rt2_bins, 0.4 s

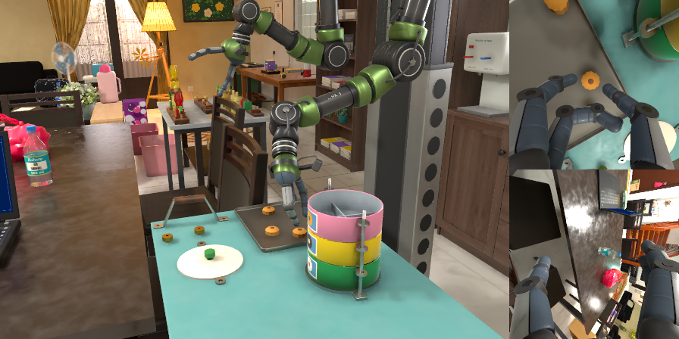R 475 -305 1146, 79 -17 -59, 58 -12 80, 126, tips 0 -75 146, 12 74 147, -12 74 147. L 517 227 856, -10 22 -97, 77 63 6, 9, tips 0 21 146, 12 -32 147, -12 21 97. Base. Camera 1094 987 1288, -49 -81 -31, -85 53 -3

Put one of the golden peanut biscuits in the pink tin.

0 128 128 128 128 128 128 0 128 128 128 128 128 128 128 128 128 127 128 107 128 128 128 237 128 128 128 128 128 128 128 128 128 128 128 128
